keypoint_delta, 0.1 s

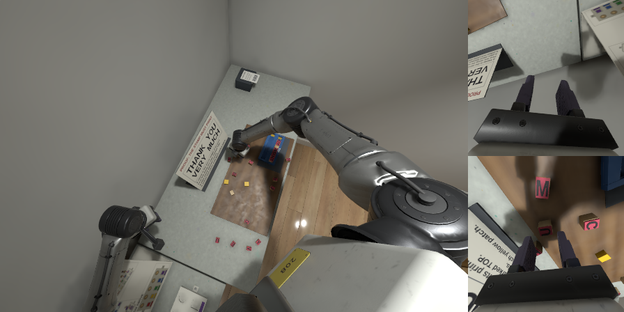R 27 902 366, 0 100 0, 80 0 -60, 40. L -299 667 7, 0 100 0, -77 0 -64, 40. Base. Head -40 69. Camera 965, 0 93 36, 100 0 0

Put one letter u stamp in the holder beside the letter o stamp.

R499524497501501501501501502 L500500499500500501500500501 B500500500
